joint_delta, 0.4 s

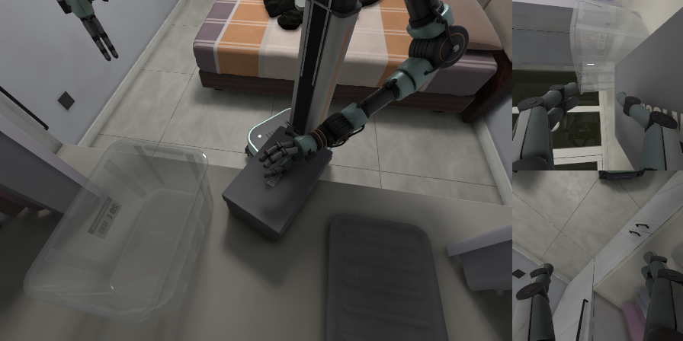R joints 58 0 58 0 -116 -90, 655 -237 315, 0 0 -100, 0 100 0, 126, tips 0 -75 146, 12 74 147, -12 74 147. L joints -35 36 103 41 19 -9, 456 382 183, 99 -9 -10, -10 1 -100, 55, tips 0 36 145, 12 -35 146, -12 -36 147. Torso joints 694. Camera 659 647 731, -27 -43 -86, -82 57 -3

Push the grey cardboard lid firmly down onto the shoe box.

R508499480499509500500 L518477469418499566502t500502500i500500500m500500500
